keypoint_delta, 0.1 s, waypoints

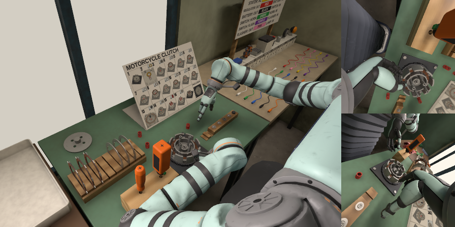R 180 593 700, 0 100 0, -66 0 -75, 58, tips 13 -9 104, 13 87 105, 5 36 63. L 127 603 482, -33 37 87, -15 -93 33, 22, tips 13 -24 105, 20 -55 105, 5 -63 106. Base. Camera 709, 4 65 76, 100 -6 0

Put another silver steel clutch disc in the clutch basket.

R501500501502501503496500496t501499499i500500500m500500500 L502492496499505499498496502t500500501i500500500m500508499 B500500500
